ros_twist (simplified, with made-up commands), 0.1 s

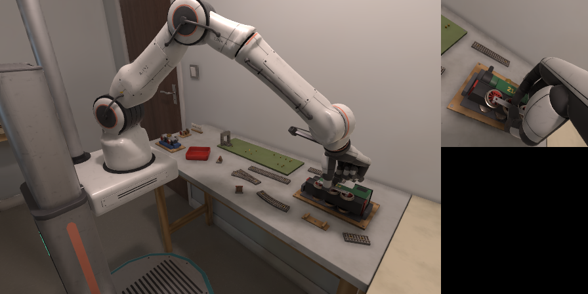R 475 -543 933, 1 0 -100, 99 -15 1, 0, tips 24 52 155, 26 77 157, 10 64 89, -14 61 80, -31 60 72. Camera -232 -722 1376, 65 63 -42, 69 -72 -2

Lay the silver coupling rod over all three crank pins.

twist: {linear: {x: -0.003, y: -0.008, z: -0.006}, angular: {x: 0.00, y: 0.00, z: 0.00}}
gripper: {position: 0.000}
thumb: {thumb_x: 0.000, thumb_y: 0.000, thumb_z: 0.000}
index: {index_x: 0.000, index_y: 0.000, index_z: 0.000}
middle: {middle_x: 0.000, middle_y: 0.000, middle_z: 0.000}
ring: {ring_x: 0.000, ring_y: 0.000, ring_z: 0.000}
little: {little_x: 0.000, little_y: 0.000, little_z: 0.000}
